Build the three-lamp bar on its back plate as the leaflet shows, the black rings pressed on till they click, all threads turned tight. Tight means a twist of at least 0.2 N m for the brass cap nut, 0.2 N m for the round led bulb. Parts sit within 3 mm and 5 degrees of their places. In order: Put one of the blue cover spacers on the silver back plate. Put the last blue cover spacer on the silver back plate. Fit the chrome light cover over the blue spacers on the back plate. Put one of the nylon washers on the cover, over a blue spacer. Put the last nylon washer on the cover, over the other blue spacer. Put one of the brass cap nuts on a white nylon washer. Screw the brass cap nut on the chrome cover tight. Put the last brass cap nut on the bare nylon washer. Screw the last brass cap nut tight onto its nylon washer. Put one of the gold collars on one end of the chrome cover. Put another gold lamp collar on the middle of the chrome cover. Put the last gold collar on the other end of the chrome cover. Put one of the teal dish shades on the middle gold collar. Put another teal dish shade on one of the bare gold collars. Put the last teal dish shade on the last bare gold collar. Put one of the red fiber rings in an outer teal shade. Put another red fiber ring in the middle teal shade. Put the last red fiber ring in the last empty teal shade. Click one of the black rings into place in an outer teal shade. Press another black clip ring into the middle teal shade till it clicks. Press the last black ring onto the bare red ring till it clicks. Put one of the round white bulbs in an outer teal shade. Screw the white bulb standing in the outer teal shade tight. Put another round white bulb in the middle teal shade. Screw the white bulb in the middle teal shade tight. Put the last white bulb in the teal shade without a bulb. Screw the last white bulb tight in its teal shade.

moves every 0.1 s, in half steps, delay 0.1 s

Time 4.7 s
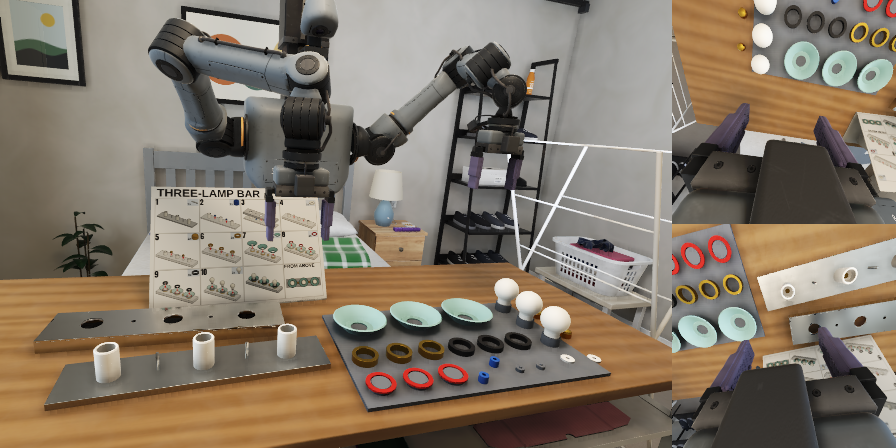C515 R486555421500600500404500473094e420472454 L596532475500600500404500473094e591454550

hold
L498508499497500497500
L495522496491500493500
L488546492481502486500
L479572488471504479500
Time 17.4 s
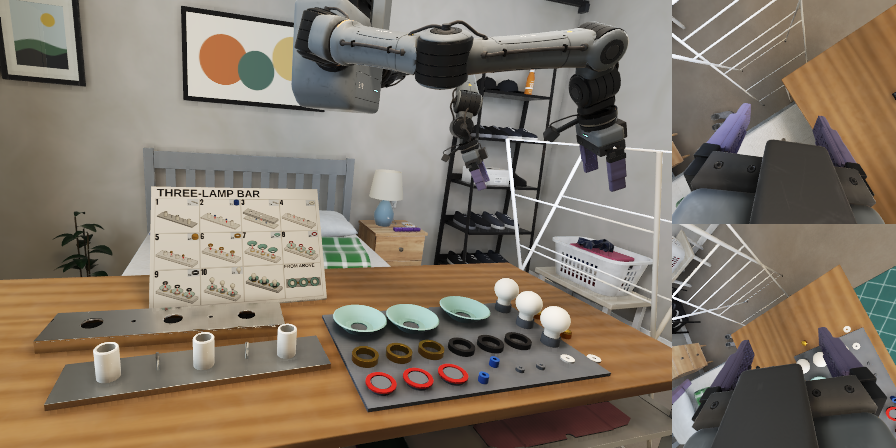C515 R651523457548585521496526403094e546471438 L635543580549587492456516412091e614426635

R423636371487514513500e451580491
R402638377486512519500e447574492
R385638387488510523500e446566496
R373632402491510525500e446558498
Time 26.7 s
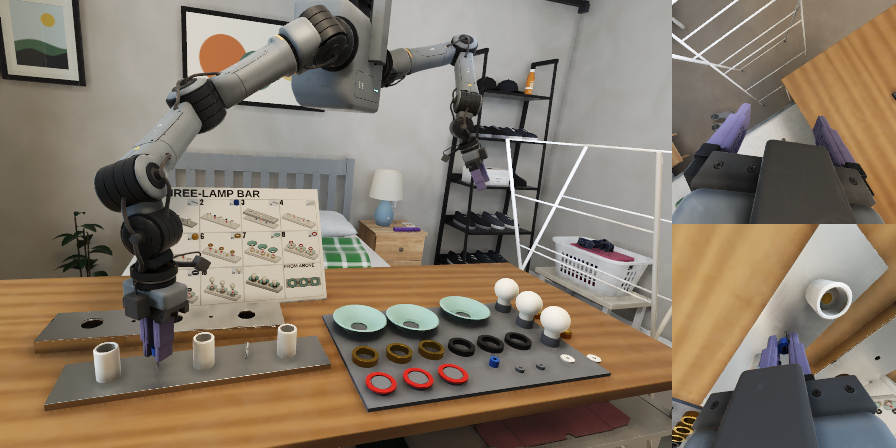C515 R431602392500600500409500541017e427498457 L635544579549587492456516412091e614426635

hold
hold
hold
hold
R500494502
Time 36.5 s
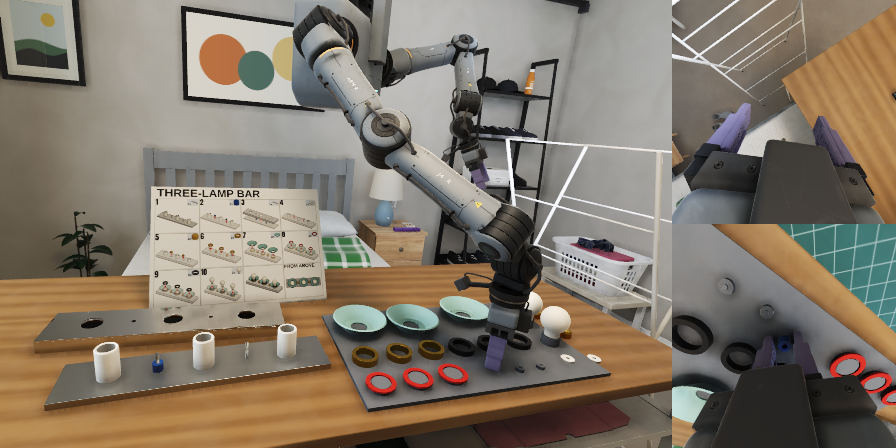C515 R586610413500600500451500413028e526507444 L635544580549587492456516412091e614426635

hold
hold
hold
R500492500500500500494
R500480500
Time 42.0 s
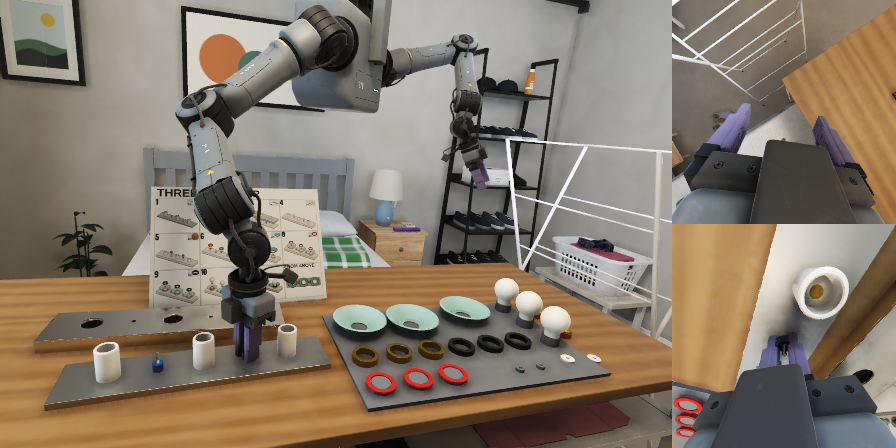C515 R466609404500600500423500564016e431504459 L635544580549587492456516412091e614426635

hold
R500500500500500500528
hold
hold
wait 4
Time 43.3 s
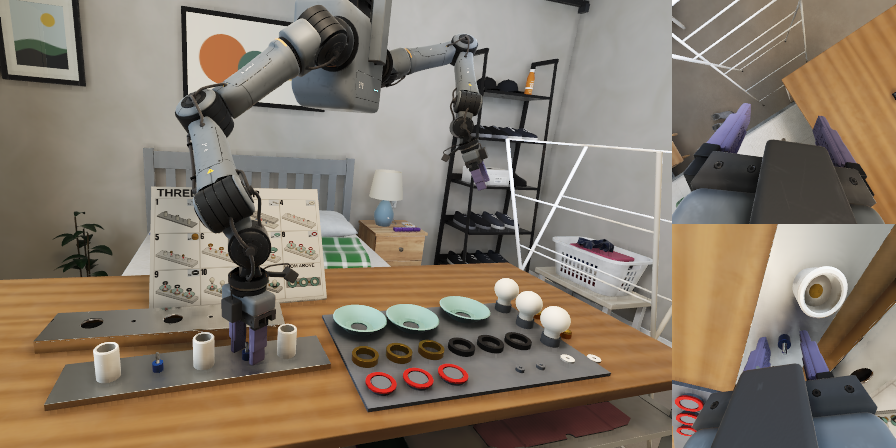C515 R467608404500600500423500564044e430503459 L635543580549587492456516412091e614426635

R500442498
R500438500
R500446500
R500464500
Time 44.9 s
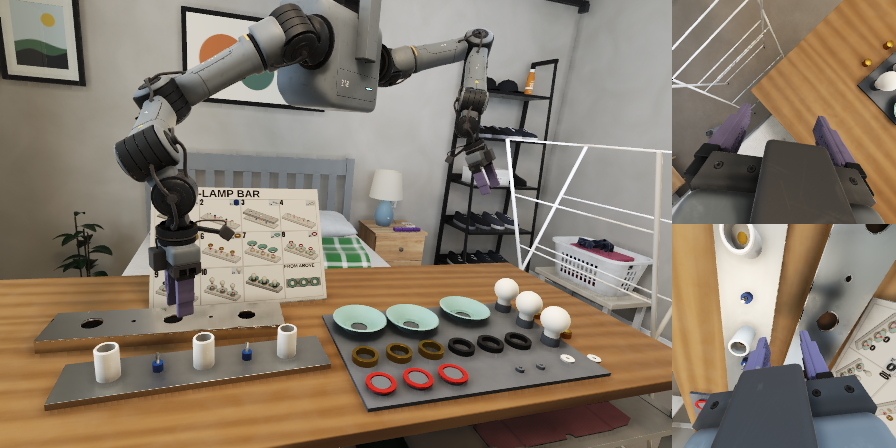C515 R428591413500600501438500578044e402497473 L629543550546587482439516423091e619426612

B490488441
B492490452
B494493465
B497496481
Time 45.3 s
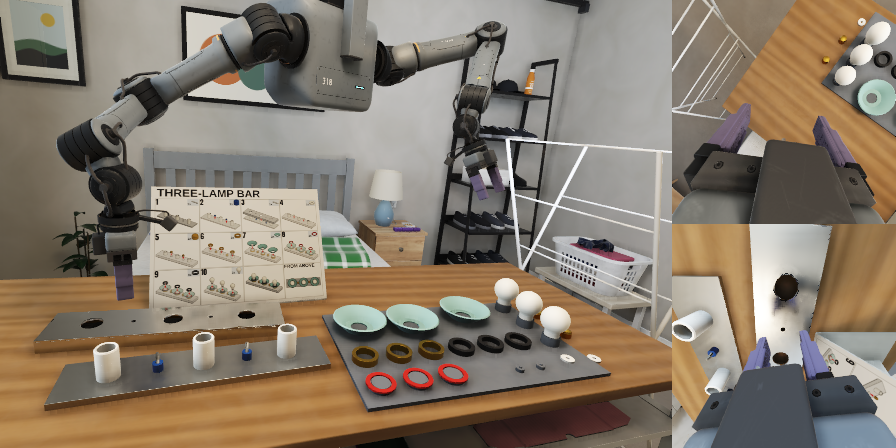C515 R401590424500600500451500587044e382497490 L621544528542587475428516433091e621426587

B499498491
B499496485
B497492469
B496488453
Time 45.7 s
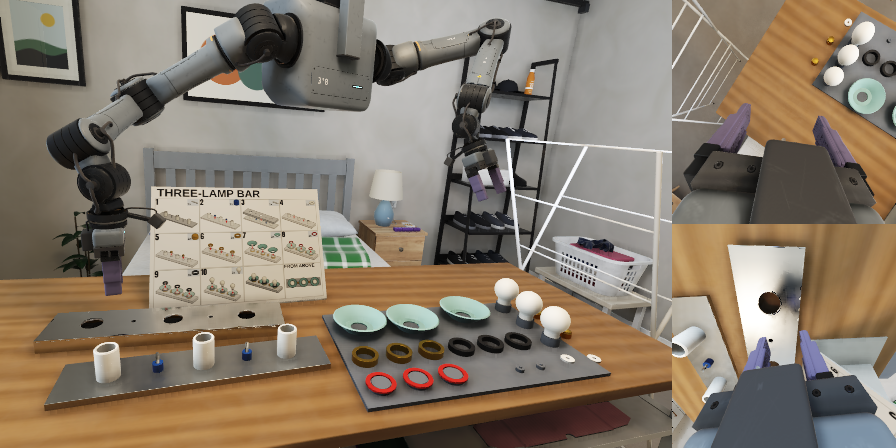C515 R391591429501600500456500590044e377497495 L617543519541587472423516438091e621426579

B494485442
B493483435
B493483433
B494484435
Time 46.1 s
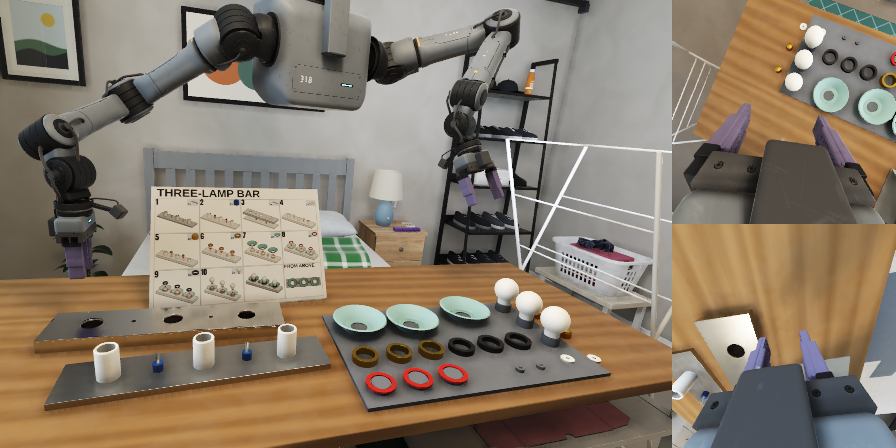C515 R367590444500600500471500596044e363497512 L604543497536587466415516450091e617426555

B495485442
B496488453
B498492468
B499496485
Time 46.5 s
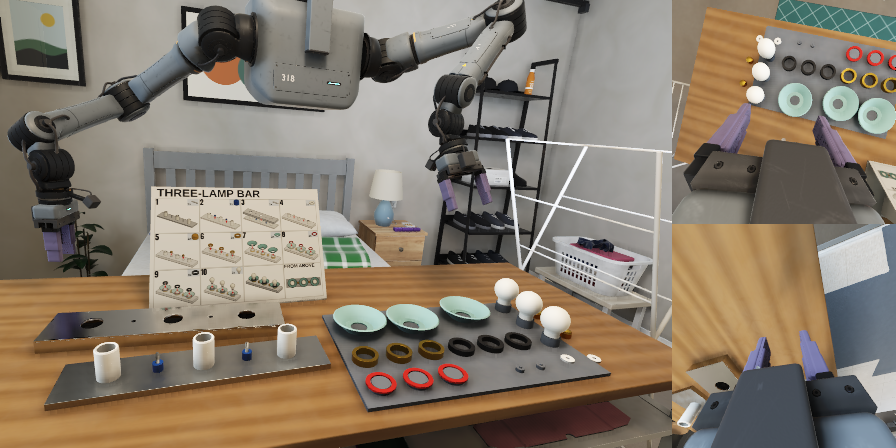C515 R341590466500600500489500599044e351497533 L584544473529587460407516468091e609426529

hold
hold
hold
hold
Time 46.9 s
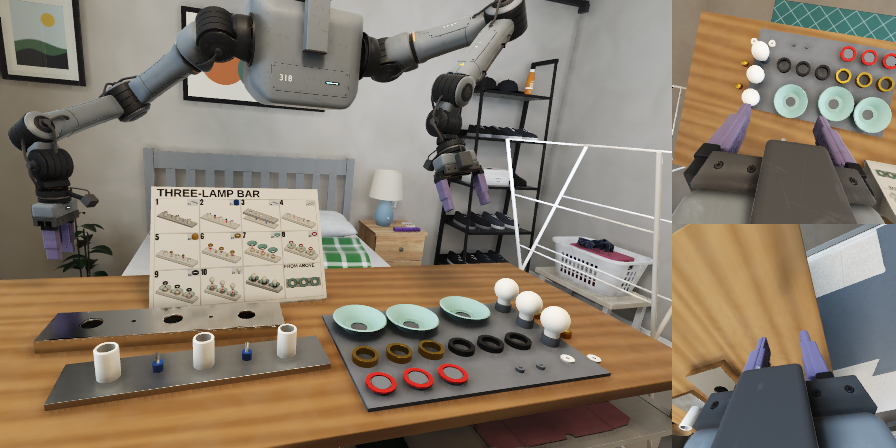C515 R340591468501600500491500600044e350497536 L583544472529587460406516469091e607426525

hold
R500502500 L500502500
R500514500e500514500 L500514500e500514500
R500530500e500530500 L500530500e500530500
R500542500e500542500 L500542500e500542500
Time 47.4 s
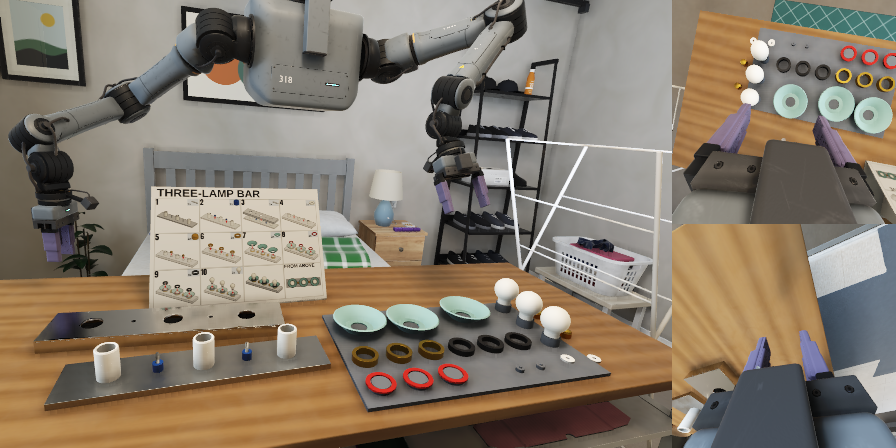C515 R340593468500600500491500600044e350498536 L583546472528587460406516469091e607427525

R500546500e500544500 L500546500e499544498
R500542500e500544500 L500542500e500542500
R500530500e498534501 L500530500e501532504
hold
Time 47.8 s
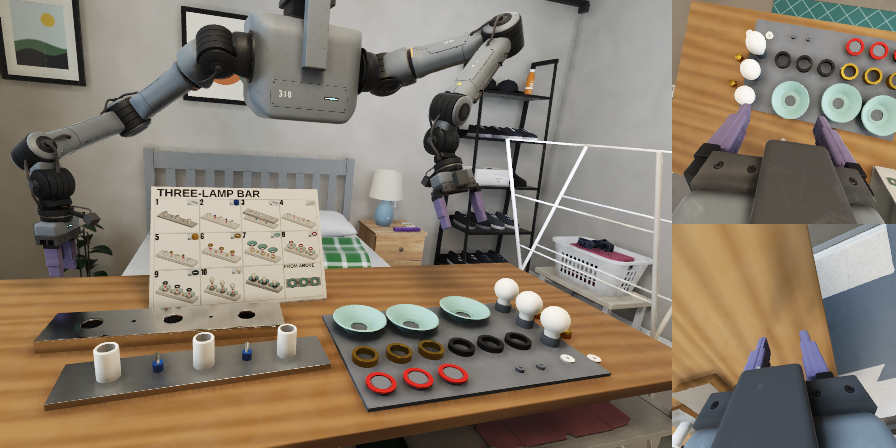C515 R340602468500600500491500600044e350508536 L583555472529587460406516469091e607437525

R500502500 L500502500
hold
hold
hold
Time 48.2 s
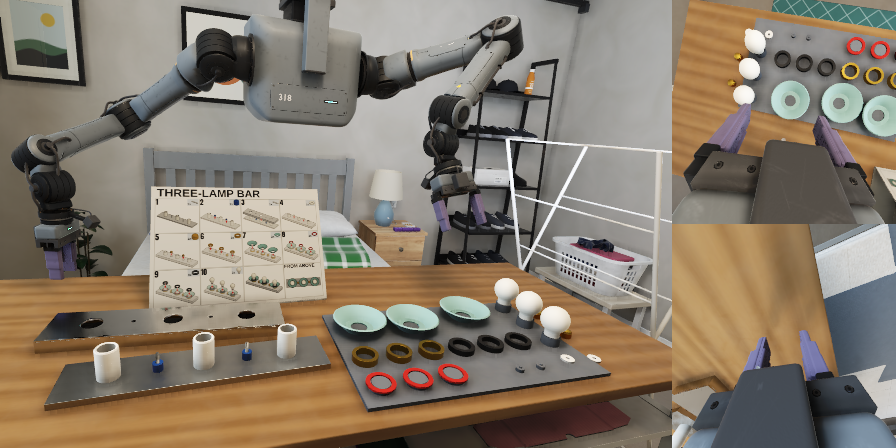C515 R340603468500600500491500600044e350510536 L583556472529587460406516469091e607438526

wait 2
L504500502502502499500
L512498505500504497500
L519496508502504496500
L522496511503506495500e513506525
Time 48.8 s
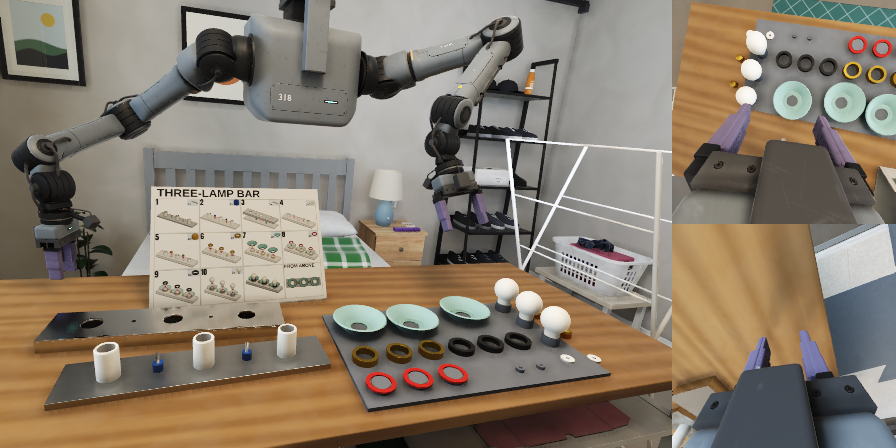C515 R340603468500600500491500600044e350510536 L585556472529587460406518471091e608438527

L526494513502508493500e518508537
L530496517502508493500e517508540
L534496519504510492500e519504549
L533494522505512491500e519508552
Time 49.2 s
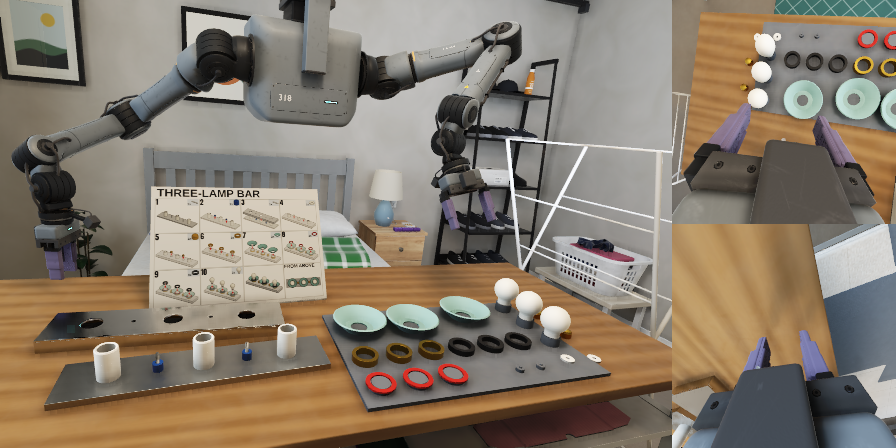C515 R340603468501600500491500600044e350510536 L591555476531586460406523477091e611439534

L534496526505514491500e518514557
L534498529505516491500e518520563
L531502532506516492500e517524569
L527504530506516492500e517532574
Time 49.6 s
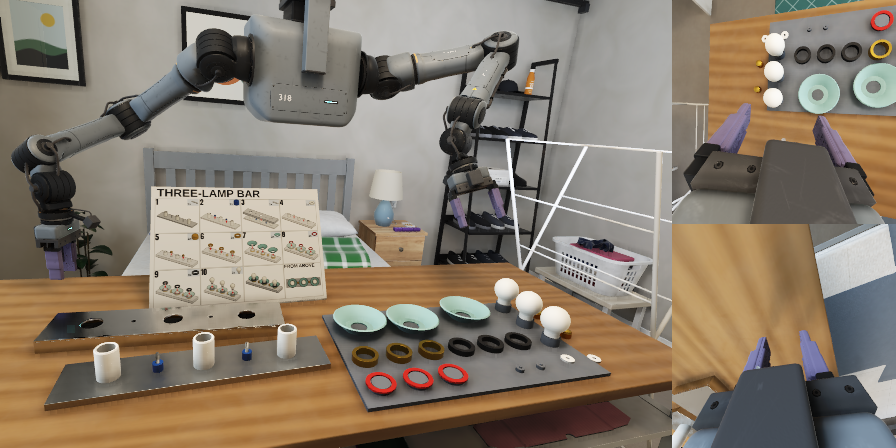C515 R340603468501600500491500600044e350510536 L597554481532586460405530487091e615442547

L522504526505516493500e514538577
L515506524502516493500e509544578
L511508520497512497500
L507508512493506498500
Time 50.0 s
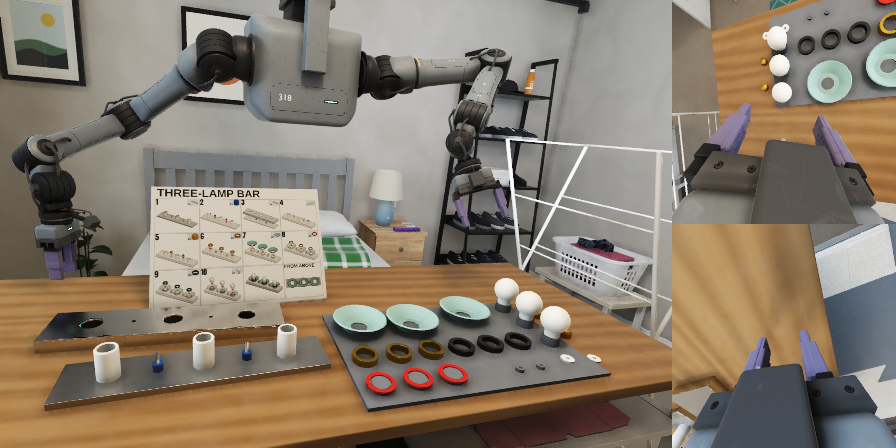C515 R340603468501600500491500600044e350510536 L602555487532585459406535500091e618450564

L506504501489502499500e493562573
L508500494484496503500
L511500491481488505500
L514496489478482505500
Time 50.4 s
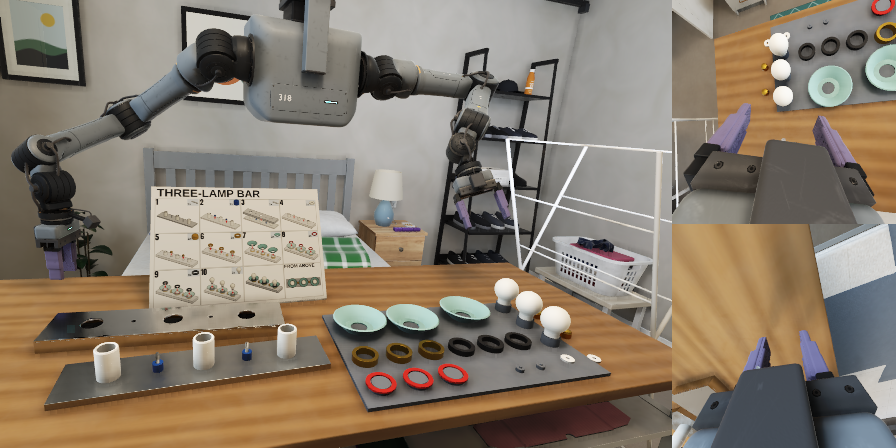C515 R340603468500600500491500600044e350510536 L604556487531581451406534497091e617464581

L517494489477480503500e468584568
L521494494477476503500e459590567
L522496498478474505500e451590560
L523498502479472506500e445588553
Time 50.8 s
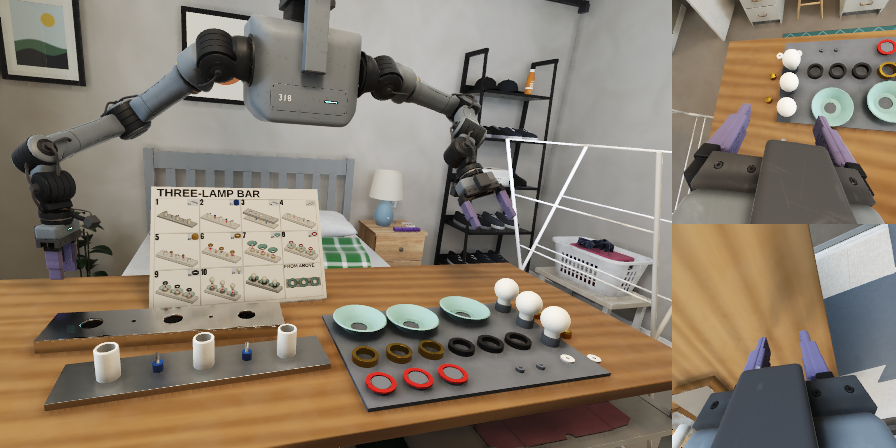C515 R340603468500600500491500600044e350510536 L608555485537574443407529476091e611481595

L522502505482472507500e441586545
L520504509484472505500e435582538
L519508513487472506500e430582531
L517512517489472506500e428580523
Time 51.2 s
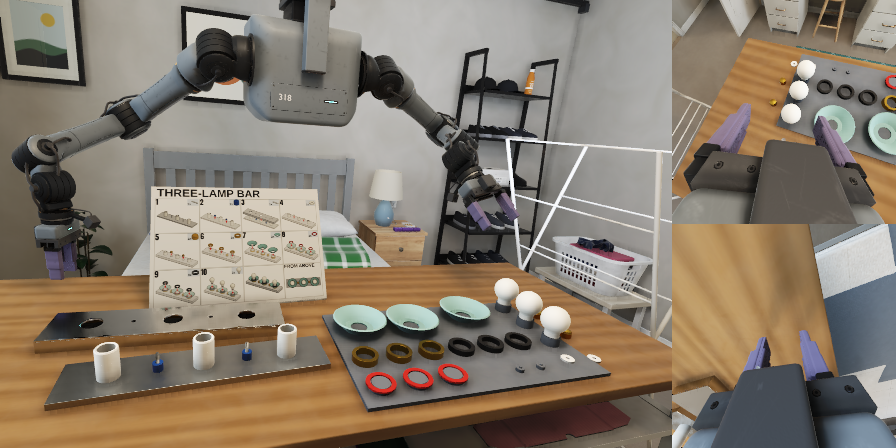C515 R340603468500600500491500600044e350510536 L612555487545569443413521456091e598500605

L511514517494474505500e428576513
L504516515498480504500e427572503
L496518508503486503500e427570490
L487520503508490504500e428570479
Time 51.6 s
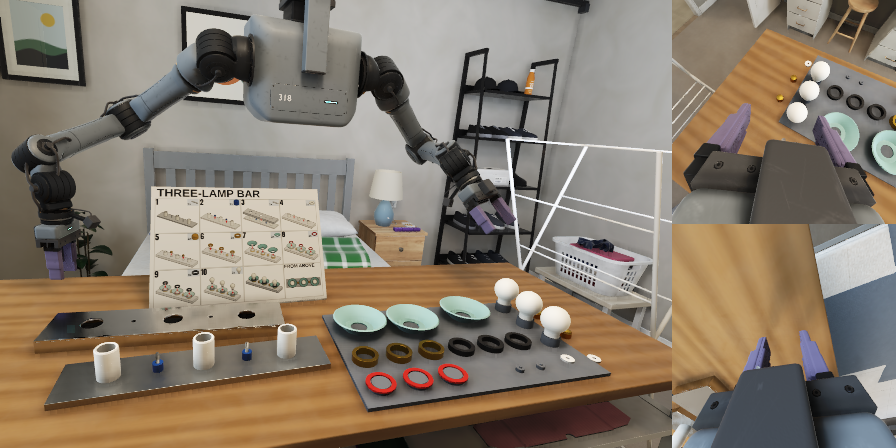C515 R340603468500600500491500600044e350510536 L614559490553569450422514439091e582517608

L477518493513496503500e432566468
L467518485515502503500e437560458
L461514480517506505500e442554452
L456510474515510506500e447548448
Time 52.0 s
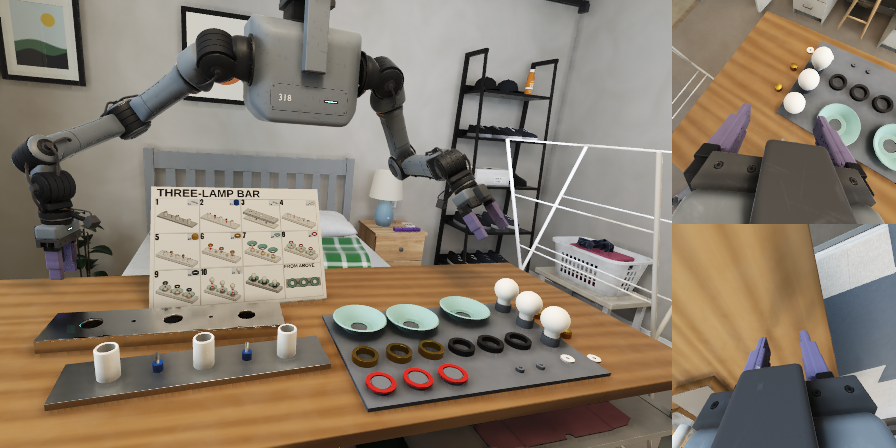C515 R340603468500600500491500600044e350510536 L608563489551575458423518439091e566532602

L451508468515514506500e450544445
L448504465514518507500e453536443
L447500466512518508500e459528446
L455496470511518507500e462524451
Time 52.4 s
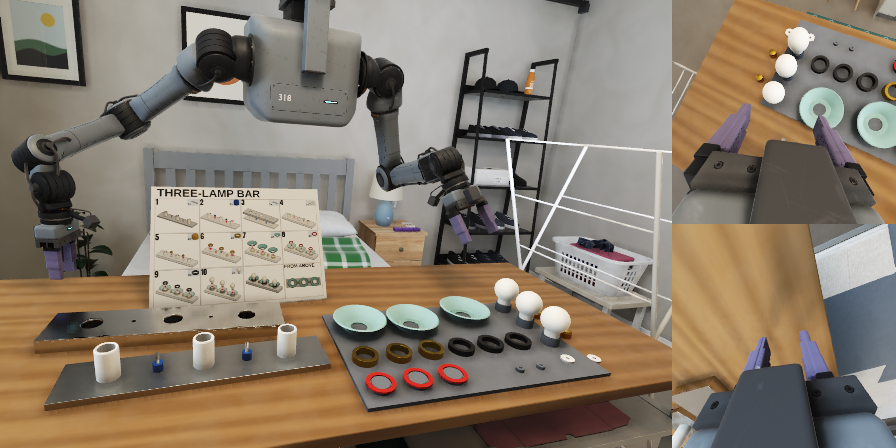C515 R340603468500600500491500600044e350510536 L599565482543581460416520449091e554542590

L453496468509518508500e464522452
L456494471508516506500e471514459
L467492475505514503500e479510468
L473494483503512503500e480508472
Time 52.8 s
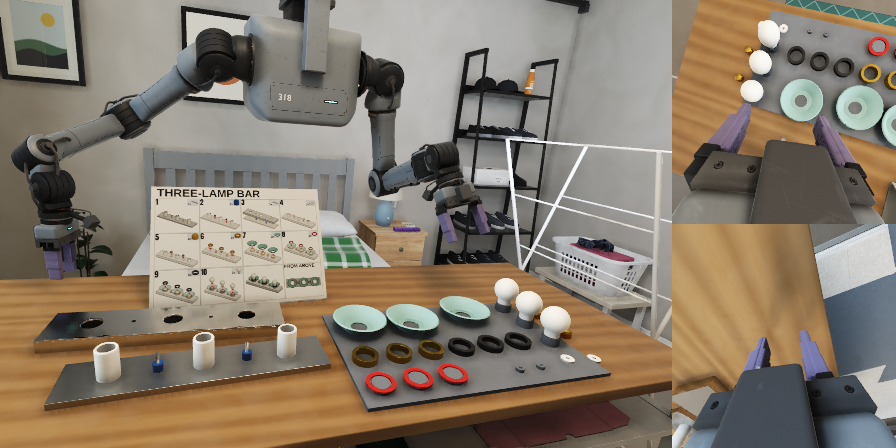C515 R340603468500600500491500600044e350510536 L588563475533586461409518463091e547546579

L477496485503510503500e482508478
L484496490503506503500e490504485
L493498495e494502492
Le496500498
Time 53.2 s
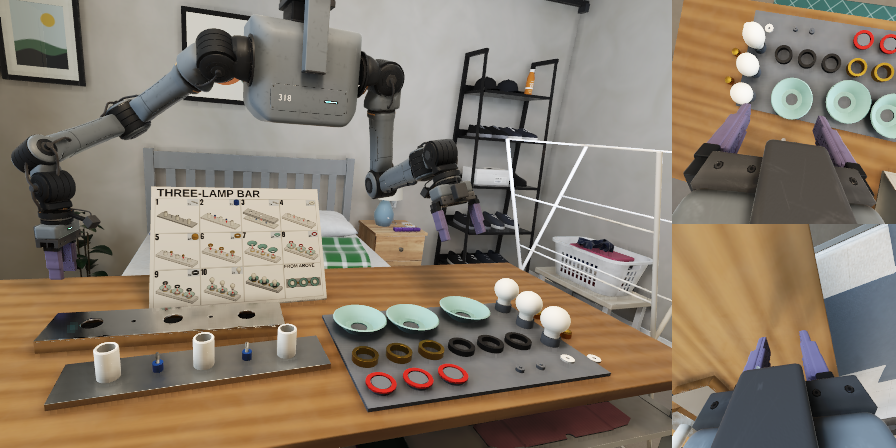C515 R340603468500600500491500600044e350510536 L583562472529587461406517469091e543548575

L500500500
hold
hold
R502500496500492500500 L494500499500502500460
R502498490500484503500 L486502496502506499460
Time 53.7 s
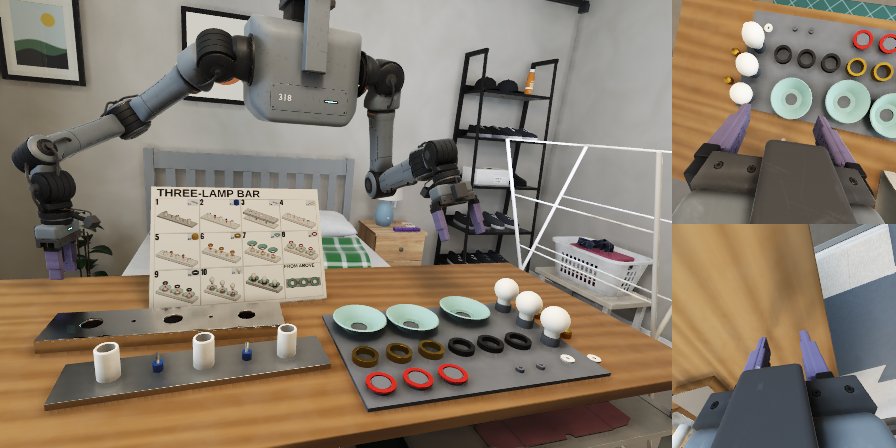C515 R340603468500600500491500600044e350510536 L583562472529587461406517469091e543548574

R502496480500470503500 L475506492503510500460
R507494474501456504500 L466508489504516499460
R506492467501446507500 L450512484507522499460
R509494464499440508500 L441516481509526498460
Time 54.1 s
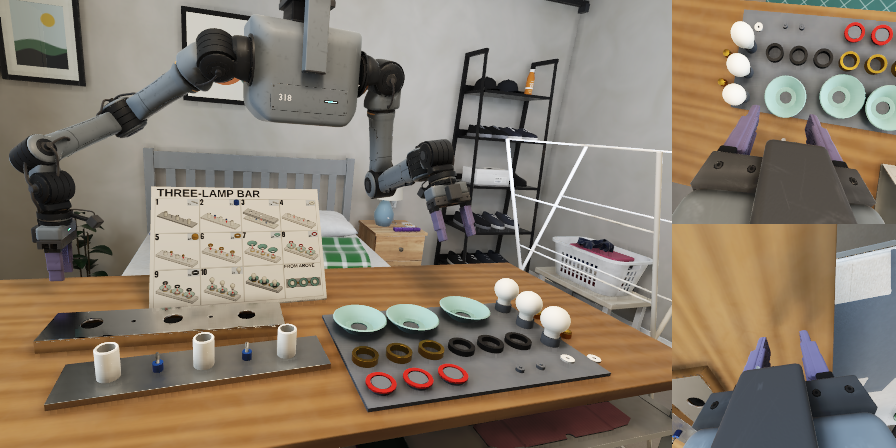C515 R341603465499600500474499596044e348508532 L579563471527588460405517474067e543548574

R511494463501438507500 L431518479509528498463
R509494464502438509500 L427520480510530497500
R510494461502438509500 L424522477509532495500
R510494461502438509500 L425522478509532495500
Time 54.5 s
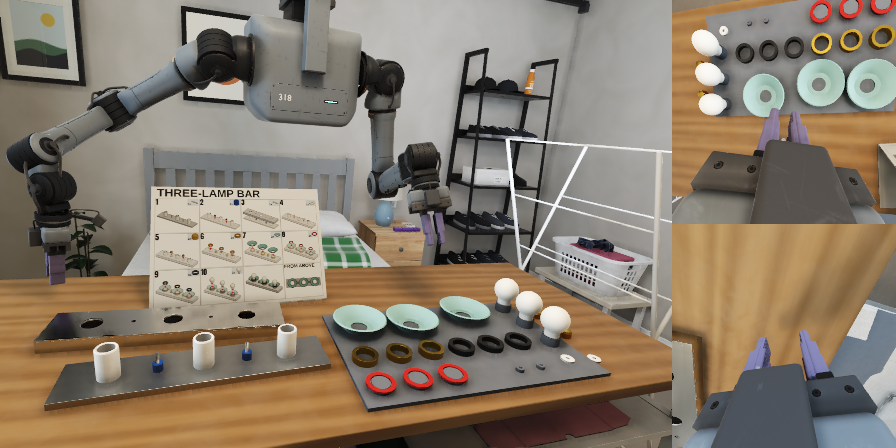C515 R343601456492600499429495571044e344504525 L564567466520590462402521498014e545548572

R511494463502438509500 L425522478509532495500
R511494463502438509500e487472462 L424522477507532496500
R511494463502438509500e487470462 L425524478509532495500
R511494463502438509500e490472462 L427526477509532495500
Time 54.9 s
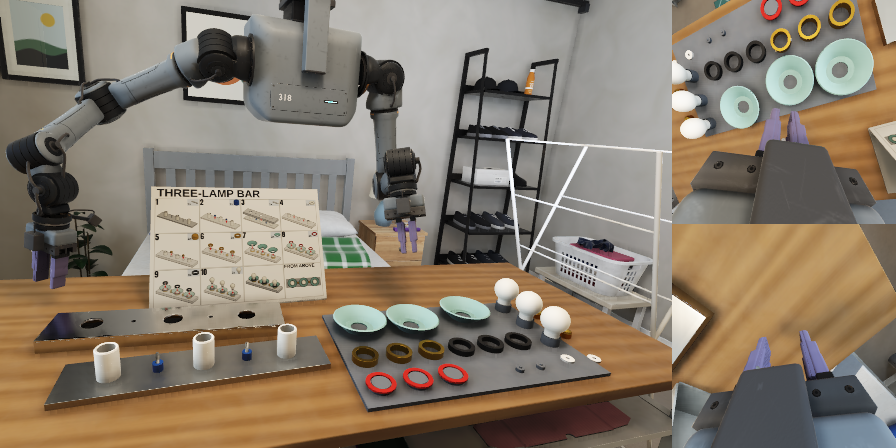C515 R345600447487599495405489530044e342499516 L547572461515592464406524524014e548548567

R514494463502438509500 L428526479508532494500
R514494463504438507500 L427524480505532493500
R514494463504438507500 L428524479505532493500
R515494462504438507500 L427526477506532492500
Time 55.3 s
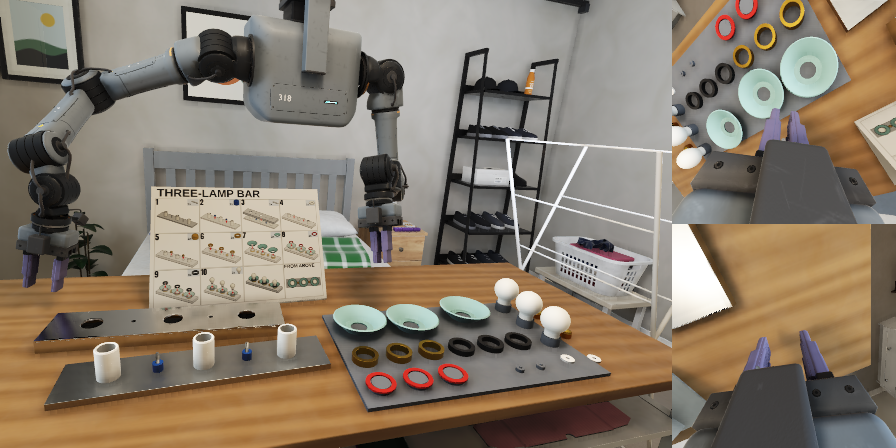C515 R348599439484598490403482483044e340493508 L531578457511593466416527547014e549548559

R515494462504438507500 L427526477506530492500
R515494462504438505500 L427526477505530493500
R516496463504438505500 L428526479504532492500
R518496465504436505500 L428524479504532492500
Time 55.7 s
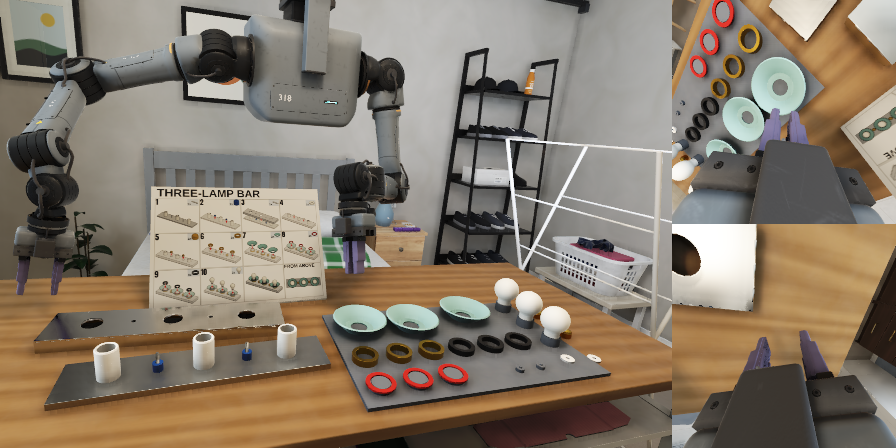C515 R351598431485598485423479440044e340487499 L515584452510594468431529566014e548547549

R519496464504436502500 L430524477504532492500
R518496465504438502500 L428526479502532490500
R518494465503438500500 L430526477502530490500
R521496465504438499500 L433524478501528492500
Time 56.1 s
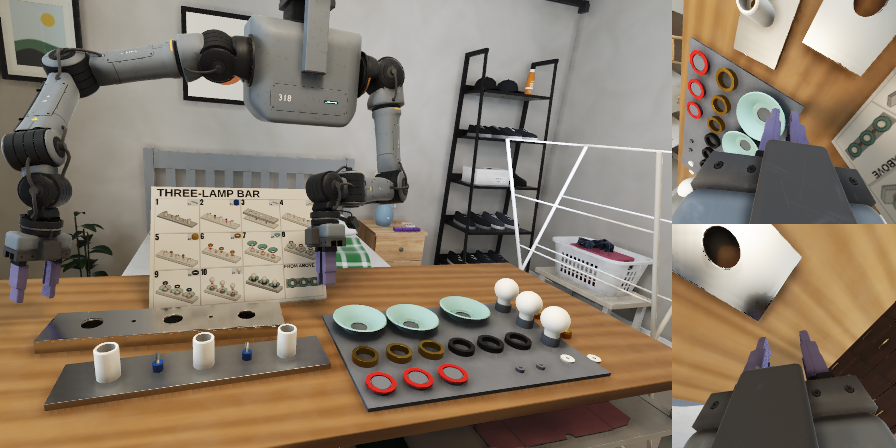C515 R355597423490598482461479410044e341484491 L499590447509594468452532582014e545545537

R519496464504438499500 L439524483499526493500
R522498467503440497500 L453522487501522494500
R518502475502448496500 L468524490502514496500
R513508481500460497500 L482526494500508497500
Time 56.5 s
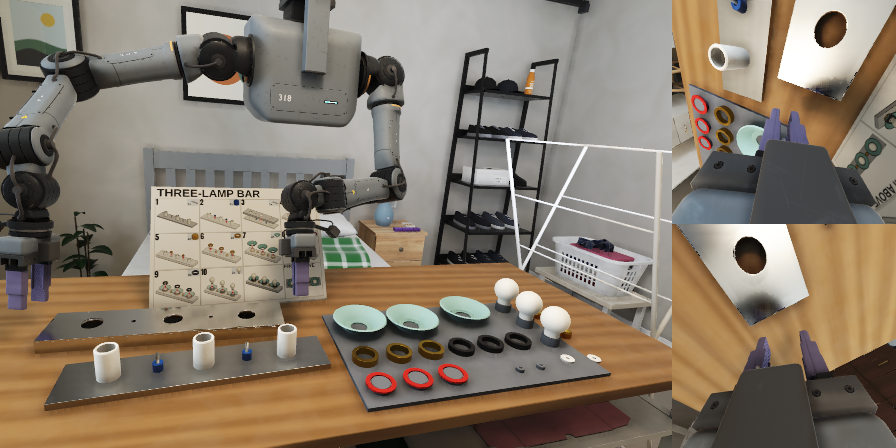C515 R360596415500598482506482402044e343487488 L486595442509594467471534589014e541542527

R508518488500478500500 L493522498
R505526496500492500500 L500516500
R502518499
R500506500500500500500
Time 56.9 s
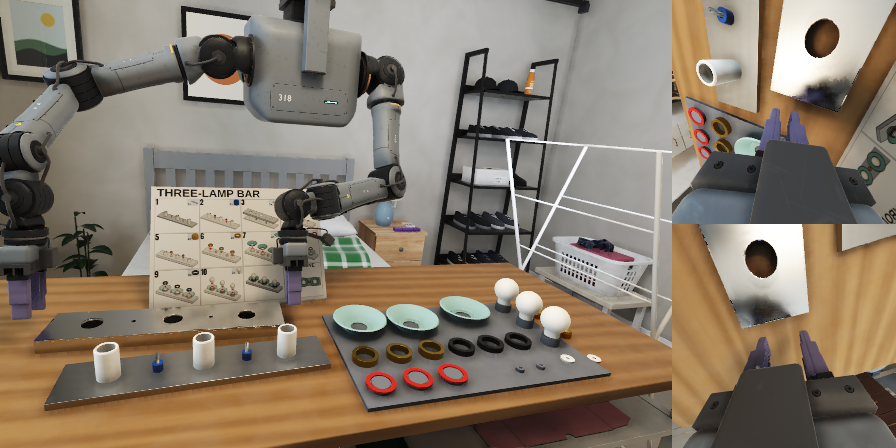C515 R362599412504598483525483405044e345492486 L484599442509594467475534590014e540541524

hold
hold
hold
R503510500 L494512499
R504522502 L492522499
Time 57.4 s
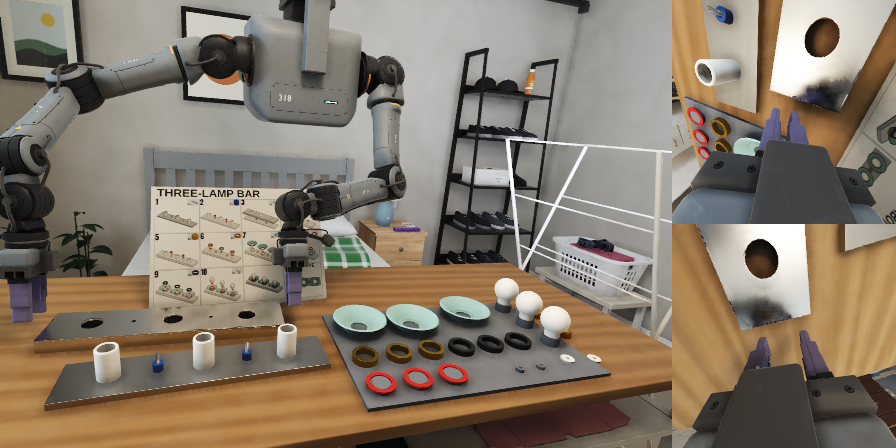C515 R362600413504598483525483405044e346493486 L484600442509594467474534590014e541541524

R504532502 L494530499
R502534499 L498536501
R502532499 L498532501
R500526500 L500526500
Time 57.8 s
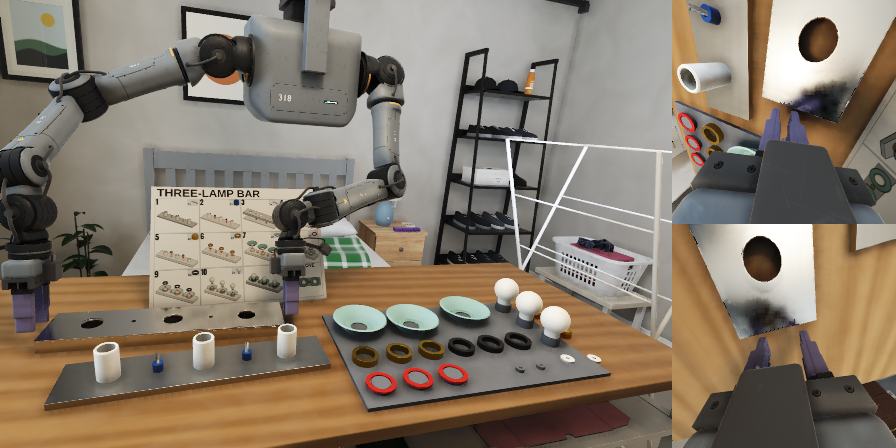C515 R363607413504599483525483405044e348498486 L483606442509594467474534590014e540540523

R500514500
R500504500 L500504500
hold
hold
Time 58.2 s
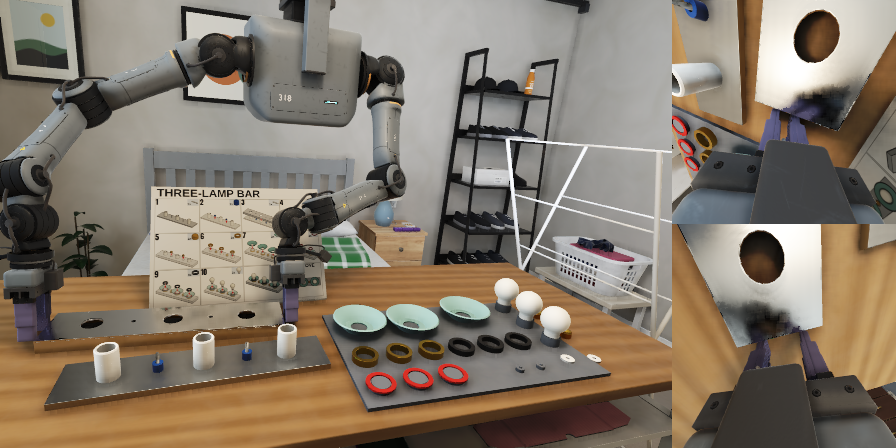C515 R363610413504598483525483405044e349501486 L483610442509594467474534590014e540540522

R501500502
R505500503 L496498498
R510500502 L490498498
R513500503 L486500496
R514500504 L486500496
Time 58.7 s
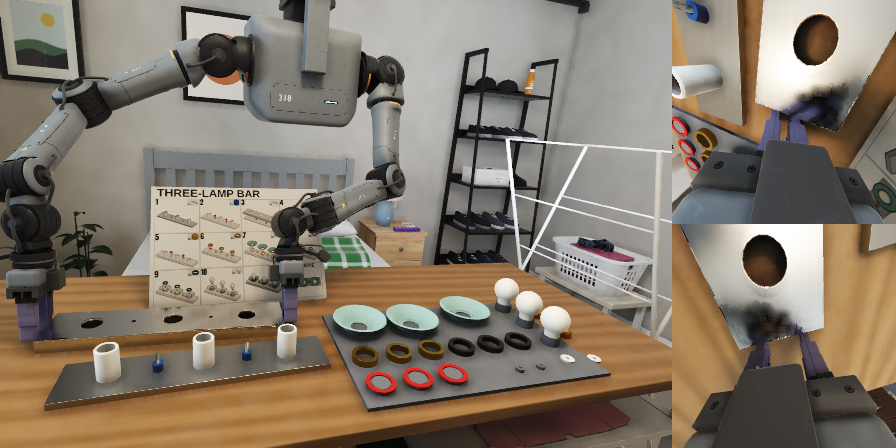C515 R363610413504598483525483405044e349501486 L482610441509594467474534590014e539540522

R517500505 L482500497
R521500504 L479498496
hold
hold
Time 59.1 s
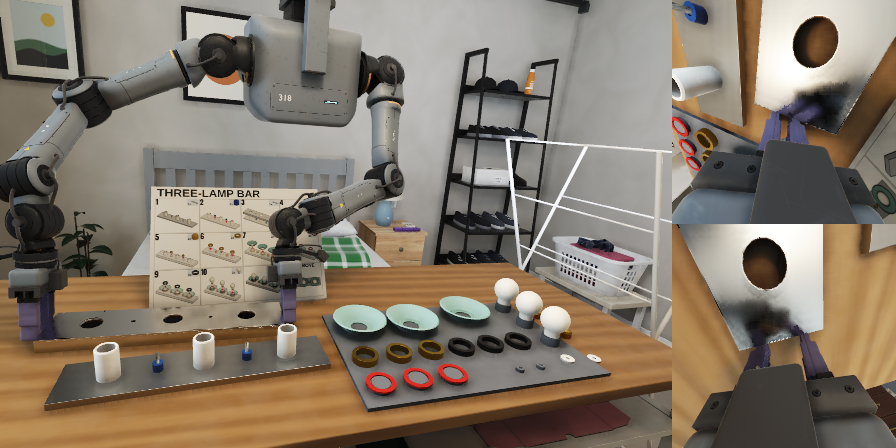C515 R364610413502598483525483405044e349501487 L482610441510594468475534591014e538539521

hold
R519494505 L479492496
R519482505 L479480496
R519468505 L479460496
R521454504 L478446495
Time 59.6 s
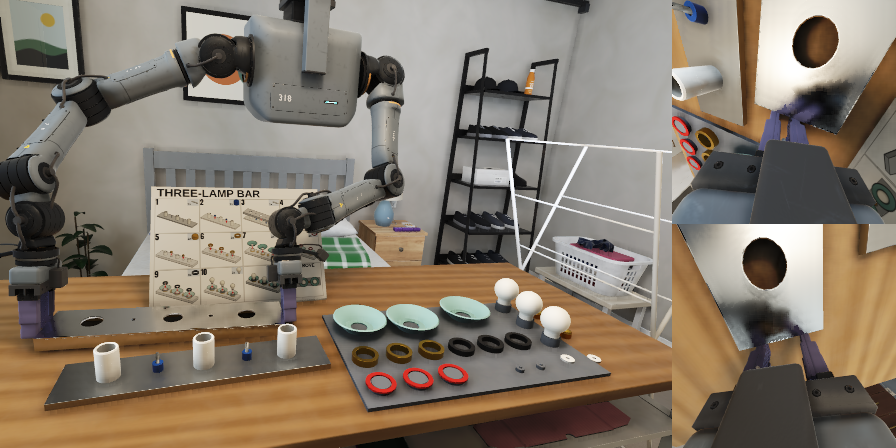C515 R364609413502598483525483405044e348499487 L482610441511594468475534591014e538539521

R521448501 L478440495
R521448501 L478438495
R526450497 L483440488
R534454488 L491446479
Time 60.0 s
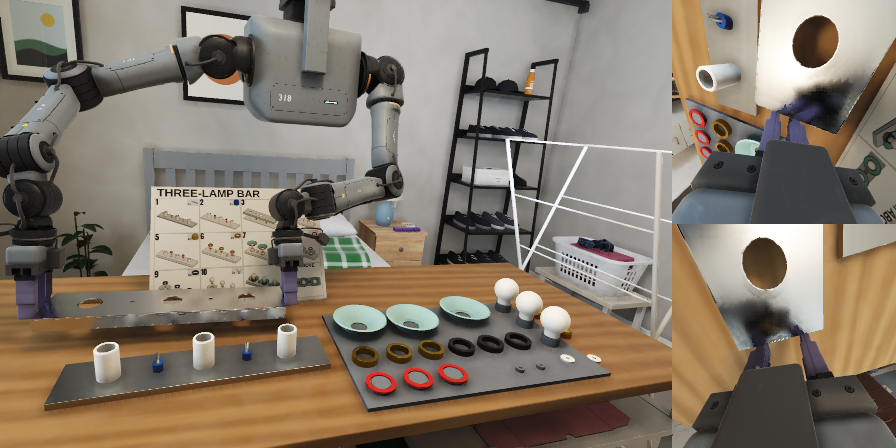C515 R364597413502598482525483405044e345491486 L482598441511594468475534591014e538540523

R546466468502496493500 L501458473498498507500
R555480457 L511472463
R562488452501496494500 L519480456498498504500
R559494452 L522486451
